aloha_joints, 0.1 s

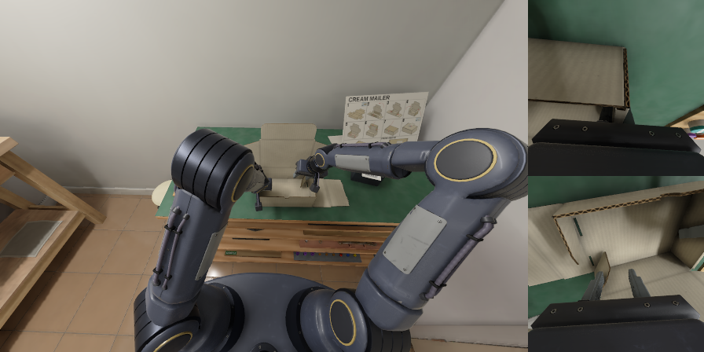R joints -1 30 7 104 -30 26 30, 542 -142 81, 39 20 -90, 0 98 22, 45. L joints -53 51 -37 109 -28 9 55, 518 42 27, 51 1 -86, -2 100 0, 9. Torso joints 466. Base. Camera 50 2 656, 65 2 -76, 3 -100 0
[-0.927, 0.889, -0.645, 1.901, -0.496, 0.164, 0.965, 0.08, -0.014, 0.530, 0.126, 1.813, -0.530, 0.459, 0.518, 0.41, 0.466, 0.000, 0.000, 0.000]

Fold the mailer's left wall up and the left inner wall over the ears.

[-0.925, 0.896, -0.646, 1.902, -0.496, 0.153, 0.967, 0.00, 0.079, 0.455, 0.188, 1.789, -0.460, 0.645, 0.373, 0.04, 0.465, 0.000, 0.000, 0.000]
